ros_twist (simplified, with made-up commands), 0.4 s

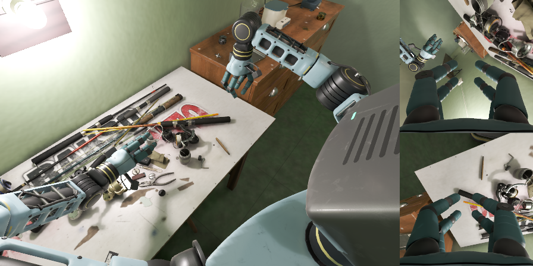R 574 -166 229, -4 -1 -100, -17 98 0, 20, tips 19 -18 131, 19 18 131, -19 18 131, -19 -18 131. L 493 186 180, 58 -80 -16, 50 50 -71, 29, tips 19 23 131, 19 -23 131, -19 -23 131, -19 23 131. Camera 60 190 734, 58 -25 -78, -36 -93 3

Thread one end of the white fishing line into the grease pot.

finished: true
